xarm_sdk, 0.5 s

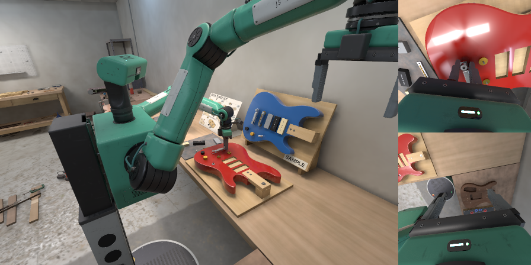R 387 -569 543, 0 0 -100, 0 -100 0, 110. L 588 85 94, 0 0 -100, -44 -90 0, 22. Base. Camera -19 -737 655, 42 81 -41, 87 -49 -6
right.set_servo_cartesian([387.0, -568.6, 542.8, -179.9, 0.1, 0.0])
right.set_gripper_position(850)
left.set_servo_cartesian([587.8, 84.6, 93.9, -180.0, 0.0, -26.1])
left.set_gripper_position(172)
base.move(0.0, 0.0, 0.0)

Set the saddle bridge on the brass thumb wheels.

right.set_servo_cartesian([386.9, -568.9, 542.7, -180.0, 0.1, 0.0])
left.set_servo_cartesian([583.8, 111.7, 119.8, -180.3, -0.2, -24.1])
base.move(0.1, 0.0, 0.0)
